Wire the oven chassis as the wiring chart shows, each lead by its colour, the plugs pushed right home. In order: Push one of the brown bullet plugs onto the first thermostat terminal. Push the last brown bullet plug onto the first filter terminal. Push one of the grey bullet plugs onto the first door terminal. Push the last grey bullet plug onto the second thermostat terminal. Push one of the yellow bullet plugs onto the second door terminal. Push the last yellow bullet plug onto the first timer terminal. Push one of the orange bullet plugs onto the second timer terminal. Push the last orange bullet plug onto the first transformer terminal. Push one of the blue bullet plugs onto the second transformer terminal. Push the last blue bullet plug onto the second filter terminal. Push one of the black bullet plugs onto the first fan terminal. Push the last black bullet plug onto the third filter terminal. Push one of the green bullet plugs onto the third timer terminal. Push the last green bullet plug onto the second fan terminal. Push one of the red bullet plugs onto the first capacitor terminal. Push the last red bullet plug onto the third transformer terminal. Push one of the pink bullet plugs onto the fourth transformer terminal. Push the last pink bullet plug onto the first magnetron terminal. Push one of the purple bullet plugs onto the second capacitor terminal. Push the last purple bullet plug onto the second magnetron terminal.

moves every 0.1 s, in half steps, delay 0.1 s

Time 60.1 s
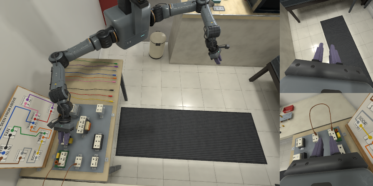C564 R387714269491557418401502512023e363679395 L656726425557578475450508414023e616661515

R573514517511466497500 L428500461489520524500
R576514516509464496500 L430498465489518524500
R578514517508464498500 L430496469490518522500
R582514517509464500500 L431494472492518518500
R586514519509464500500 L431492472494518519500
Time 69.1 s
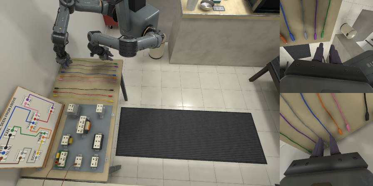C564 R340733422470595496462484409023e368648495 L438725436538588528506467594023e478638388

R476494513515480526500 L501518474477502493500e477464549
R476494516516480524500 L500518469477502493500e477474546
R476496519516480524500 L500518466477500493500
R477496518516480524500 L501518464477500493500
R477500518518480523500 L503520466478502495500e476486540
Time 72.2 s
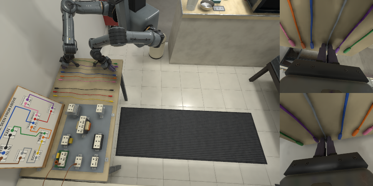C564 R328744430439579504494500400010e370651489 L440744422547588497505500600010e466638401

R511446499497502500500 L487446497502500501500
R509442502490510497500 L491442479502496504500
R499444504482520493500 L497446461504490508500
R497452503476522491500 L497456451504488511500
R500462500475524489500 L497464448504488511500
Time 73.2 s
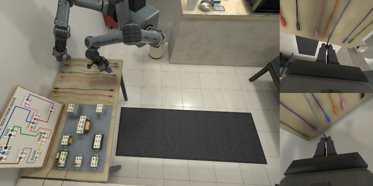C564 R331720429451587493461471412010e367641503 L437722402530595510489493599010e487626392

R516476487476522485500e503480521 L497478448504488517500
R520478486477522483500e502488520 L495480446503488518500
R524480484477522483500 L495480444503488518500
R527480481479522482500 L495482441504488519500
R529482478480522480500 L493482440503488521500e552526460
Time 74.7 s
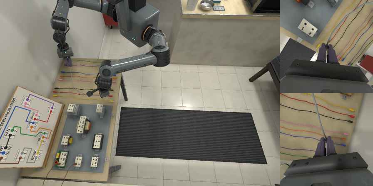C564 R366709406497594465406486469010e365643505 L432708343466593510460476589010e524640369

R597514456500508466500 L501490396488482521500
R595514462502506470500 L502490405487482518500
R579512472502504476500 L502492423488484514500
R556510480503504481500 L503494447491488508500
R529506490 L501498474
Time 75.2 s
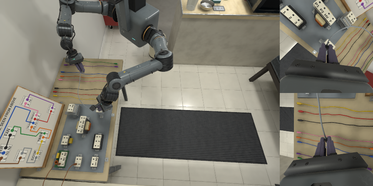C564 R390713396520592466404513476010e367650494 L433706318451587494450478584010e529646366

R507502498500500497500
hold
hold
L500498500
B501500500
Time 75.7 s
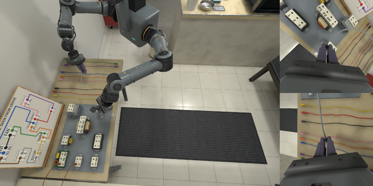C564 R393713395523591466404515477010e367651493 L433706316450586492449479584010e529647366

B509496502
B523489504
B535484506
R488494495 B539482507
B534484506
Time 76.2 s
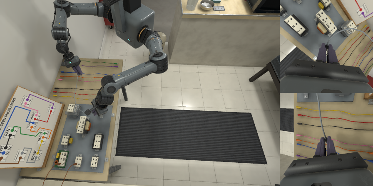C564 R382713389523591466404515476010e358651488 L424706311450586491448479583010e522647363

B518493504
hold
L516506503500500500500
hold
L492498501
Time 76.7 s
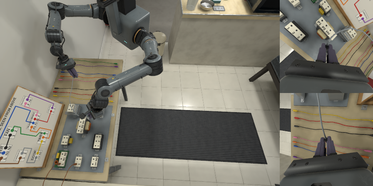C564 R378714385524591467404515475010e349651482 L420706308450586491447479582010e515647360

hold
hold
hold
hold
hold
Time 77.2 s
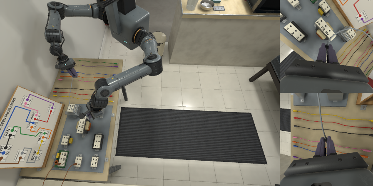C564 R377713385523591466404515475010e349651483 L419706308450586491448479582010e514647360

hold
hold
hold
R513496479500504494500 L506510476495494503500
R527492457499508486500 L511520451488488505500
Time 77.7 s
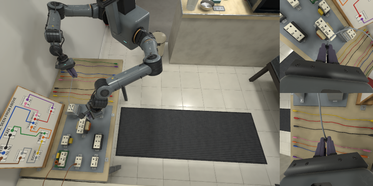C564 R378713384525591466404517476010e350652481 L419707306450586488446480582010e515647359

R540490442499510480500 L519526434482482508500
R547488432497510476500 L522528424478480510500
R550490432498510475500 L522526424477478511500
R550492435500512473500 L521524428475478510500
R549492436500512476500 L521518434475478510500
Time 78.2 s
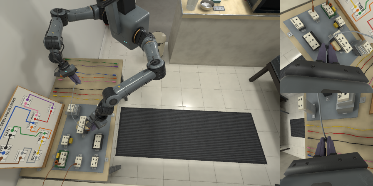C564 R389710368539584463408536484010e356655470 L424713288447578465434489575010e519654358

R549494439500510476500 L523514438475476510500
R550492440500508476500 L525510442475476510500
R550496440500508476500 L524510446475478510500
R550496440497508476500 L521508449478478510500
R552496439497508476500 L518508452477478511500
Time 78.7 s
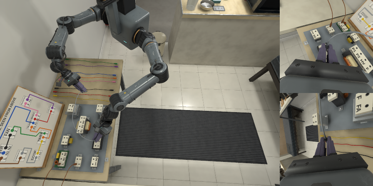C564 R404709349556572459419558492010e370663455 L431717270452560436419498559010e525661356

R554496436496506478500 L516514452477478511500
R557496433493504481500 L513520452479480511500
R546492442491502486500 L505526461485486508500
R530492457490500494500 L497528473492494503500
R513496477 L493518486
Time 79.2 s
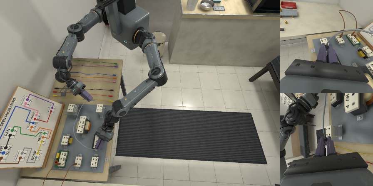C564 R417707333565560453429569490010e388667444 L433723259459545421411500546010e522668355

R502500491497502500500
hold
hold
R501500501 L487506472
L475512443
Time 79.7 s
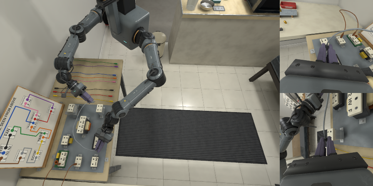C564 R418707332564559452429569490010e389668444 L432724256459545421411500546010e518669354

L468514434
L469514438
L476516455
L482518468
L490516481
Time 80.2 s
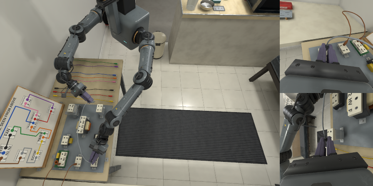C564 R418707332564559452428569490010e389668444 L425728242458546421411500546010e501675353

L495514490
L500512497
L500512500
L501520501
L503526503
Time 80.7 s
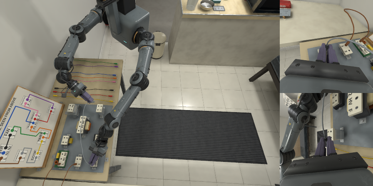C564 R418707332564559452428569490010e389668444 L424732240458545421411500546010e496679354

L502524504
hold
L503520505
hold
hold
L505528507
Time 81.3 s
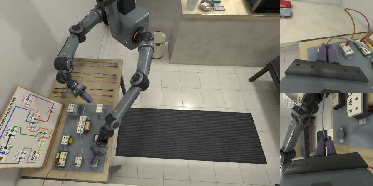C564 R418707332564559452428569490010e389668444 L424732240458543420411499546010e497680354

L505538510
L505538510
L506536511
hold
L506534511
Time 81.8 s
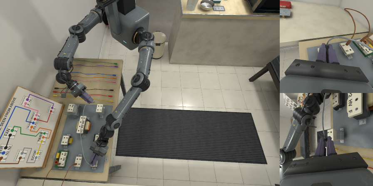C564 R417707331564559452428569490010e389668444 L424733240458542420411499546010e498681354

L505522507
L501510501
L500502500
L500498500
L500496500
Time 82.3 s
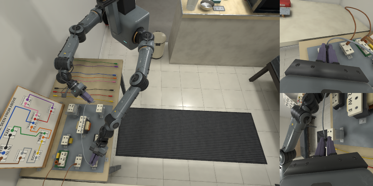C564 R418707332564559452428569490010e389668444 L424733240458545421411500546010e495681354

hold
hold
L500500500
L500502500500500500513
hold
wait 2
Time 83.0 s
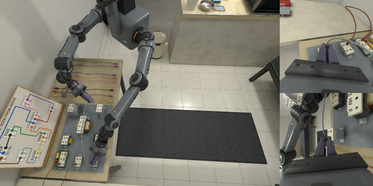C564 R418707332564559452428569490010e389668444 L424733240459545421411500546010e495681354

hold
hold
L501498501
L505492507
L510482516
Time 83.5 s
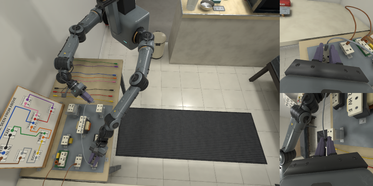C564 R418707332564559452428569490010e389668444 L424733240459546421411500546023e495681354

L516470527
L522460541
L527456554
R500500500 L532454563500500500500
L535452566e584464513
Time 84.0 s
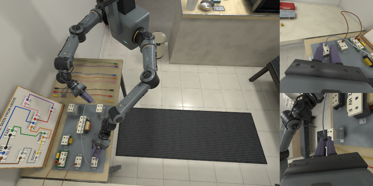C564 R418707332564559452429569490010e389668444 L430723251459545421411500546023e512672353

R500500500499498501500e495498503 L534452567e577468515
R503498497493494507500e493494502 L527450564504500498500
R505496497488490513500e493490505 L519454560510500495500
R508494497487486518500 L509476553516502490500
R510494495484486521500 L502502552523500486500
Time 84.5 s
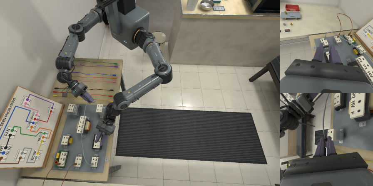C564 R419706332562562452424561480010e388665444 L437711270460552424412500547023e531663358

R514494493483486522500 L497510551526498486500
R514492493484488521500 L499510550526494486500
R514492496488490516500 L504502541521492489500
R511496499491494513500 L506492529514492491500
R507498498 L505494515
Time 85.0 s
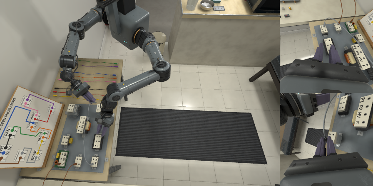C564 R422705331556566450417543465010e389662445 L438712282470569434409501542023e526657358

hold
R500500500
hold
hold
R497500500
R496500502 B500500501
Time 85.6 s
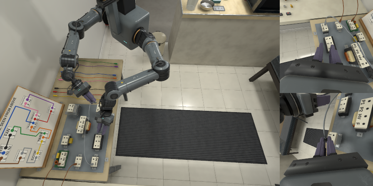C564 R422704330556566450417543465010e389662445 L438711283471570435409502542023e526657358

R494500500 B500500502
R493500502 B500500503
R493500502500502500500 B500500504
R490500502 B500500505
R488500505500502500500 B500500505
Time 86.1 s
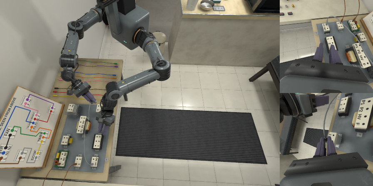C564 R422704330556566450417543464010e388661445 L440711283472570434409502541023e527657358

R485500505500502500500 B500500506
R485500505500502500500 B500500507
R483500506500504500500 B500500508
R480500506500504500500 B500500509
R480500506500504500500 B500500509
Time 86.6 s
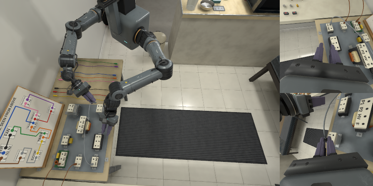C564 R422705331556566450417543464010e385661445 L446711282474570434408502538023e530657360

R477500506500504500500 B500500510
R476500507500504500500 B500500511
R475500509500504500500 B500500512
R475500508500504500500 B500500512
R472498508500504500500 B500500513
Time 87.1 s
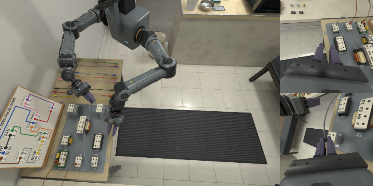C564 R422705330556566450417543464010e379661444 L455711281477570432406502534023e537657363

R470498509500506500500 B500500514
R469500510500506500500 B500500514
R467502511500506500500 B500500515
R464500511500506500500 B500500516
R464500510500506500500 B500500516
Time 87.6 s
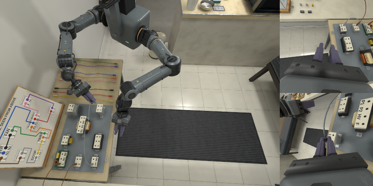C564 R422705330556566450417542464010e375661443 L466711280480570431404502529023e542657366

R464500513500508500500 B500500517
R462500513500508500500 B500500518
R460500514500506500500 B500500518
R459500512500506500500 B500500519
R458500512500508500500 B500500519
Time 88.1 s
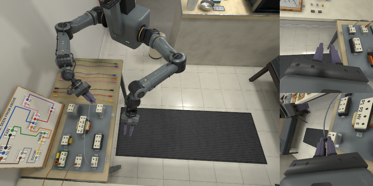C564 R422704331556566450417542464010e369661441 L480711281485570430403502523023e550657371

R458500514500508500500 B500500520
R454500515502508499500 B500500520
R454500515502508499500 B500500521
R455500516500508500500 B500500521
R453500516500508500500 B500500522
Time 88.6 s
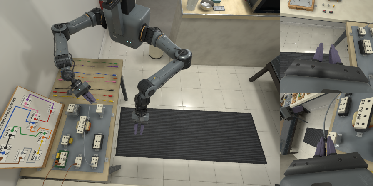C564 R422704331556566450417543464010e362662439 L498711282491570429401502514023e561657379

R451500516500510500500 B500500522
R451500515500510500500 B500500522
R451500515500508500500 B500500523
R450500516500508500500 B500500523
R450500517500510500500 B500500523
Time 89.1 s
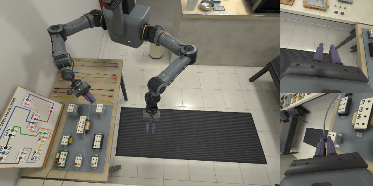C564 R422704330556566450417543464010e358662437 L514711285497570429400502506023e568657386

R448500517500510500500e466496531 B500500524
R448500516500508500500 B500500524
R448500515500508500500 B500500524
R446500517500510500500 B500500524
R447500518500510500500 B500500525
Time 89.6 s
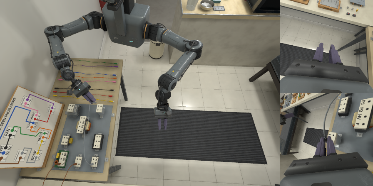C564 R422704330556566450417543464010e353662435 L533711290503570429400502497023e577657395

R447500519500510500500 B500500525
R447500518500510500500 B500500525
R446500517500510500500 B500500525
R447500517500510500500 B500500525
R445500519500510500500 B500500525
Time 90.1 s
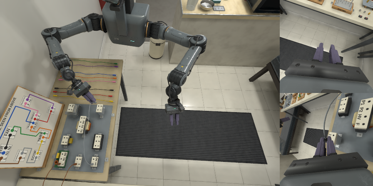C564 R422704330556566450417543464010e348664432 L551711297510570429401502487023e585657406

R445500518500510500500 B500500524
R446500516502510499500 B500500524
R447500517502510500500 B500500525
R447500518500508500500e471498535 B500500525
R446500517500508500500 B500500525
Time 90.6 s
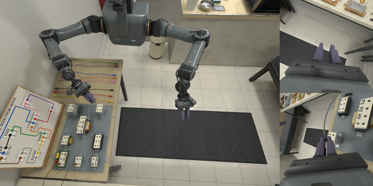C564 R422705330556566450417543464010e344665429 L571711306518570431403502477023e594657419

R448500516500510500500 B500500524
R448500517500510500500 B500500524
R448500518500510500500 B500500524
R450500516500510500500 B500500524
R449500516500510500500 B500500524
